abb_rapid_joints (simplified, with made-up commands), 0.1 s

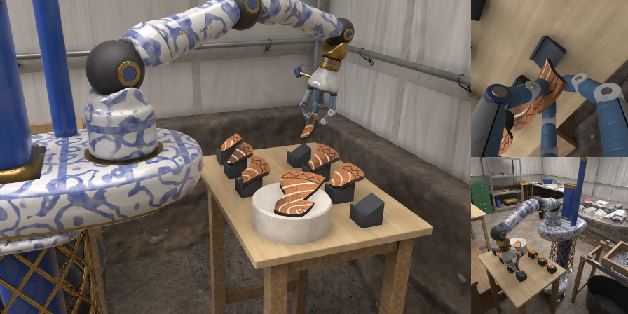R joints -25 68 -17 44 21 85 9, 599 215 133, -26 2 -97, 96 6 -26, 16, tips 0 -9 145, 16 11 146, -17 9 146. Torso joints 575. Base. Camera 23 -925 529, 27 89 -37, 96 -29 -1
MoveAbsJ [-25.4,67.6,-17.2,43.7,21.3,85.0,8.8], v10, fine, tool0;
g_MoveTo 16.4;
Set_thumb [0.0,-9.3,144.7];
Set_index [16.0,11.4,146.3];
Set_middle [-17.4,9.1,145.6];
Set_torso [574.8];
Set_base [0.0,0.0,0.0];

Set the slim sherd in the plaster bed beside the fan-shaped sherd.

MoveAbsJ [-25.4,67.5,-17.4,43.3,21.0,85.8,9.0], v50, fine, tool0;
g_MoveTo 1.4;
Set_thumb [0.0,-4.4,142.3];
Set_index [15.3,9.0,145.9];
Set_middle [-16.8,6.6,144.9];
Set_base [0.1,0.1,0.0];
